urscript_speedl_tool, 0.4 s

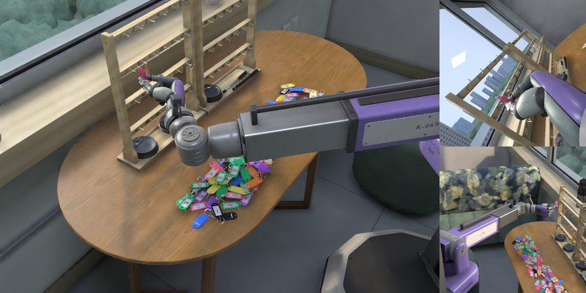R -175 565 852, -87 -9 48, 48 0 88, 0, tips 15 42 122, 17 54 120, 7 34 71, -8 29 64, -17 31 56. Camera 837, 0 67 74, 100 0 0

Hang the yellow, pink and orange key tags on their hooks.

speedl(in_tool([0.001, 0.004, 0.000, 0.00, 0.00, 0.00]), a=5)
rq_move(255)
set_thumb([0.000, 0.000, 0.000])
set_index([0.000, 0.000, 0.000])
set_middle([0.000, 0.000, 0.000])
set_ring([0.000, 0.000, 0.000])
set_little([0.000, 0.000, 0.000])
